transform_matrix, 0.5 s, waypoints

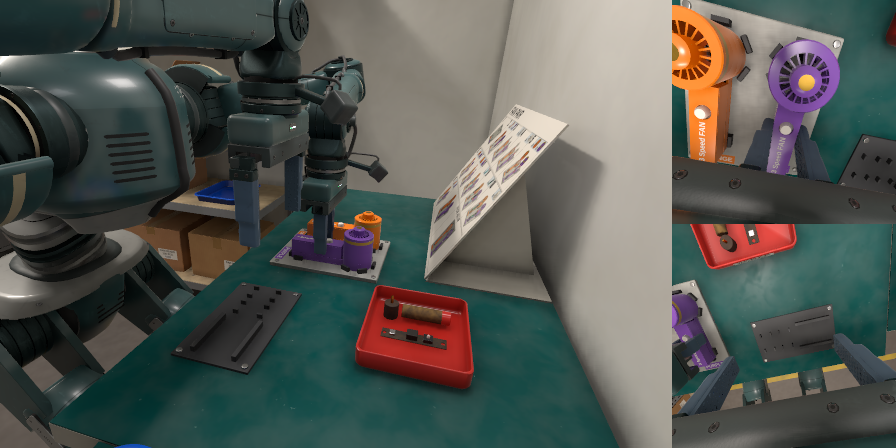R 351 -91 952, -1 0 -100, -1 -100 0, 110. L 361 89 840, 0 -1 -100, -1 -100 1, 25. Base. Camera 529 -477 1114, -23 90 -37, 96 27 4
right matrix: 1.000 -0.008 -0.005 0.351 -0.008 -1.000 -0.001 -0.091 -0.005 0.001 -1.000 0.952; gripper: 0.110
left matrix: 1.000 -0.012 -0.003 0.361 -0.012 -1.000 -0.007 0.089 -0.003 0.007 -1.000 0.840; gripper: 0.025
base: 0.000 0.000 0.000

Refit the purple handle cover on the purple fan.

right matrix: 1.000 -0.008 -0.005 0.350 -0.008 -1.000 -0.001 -0.091 -0.005 0.001 -1.000 0.952
left matrix: 1.000 -0.011 -0.004 0.360 -0.011 -1.000 -0.007 0.089 -0.003 0.007 -1.000 0.840; gripper: 0.038
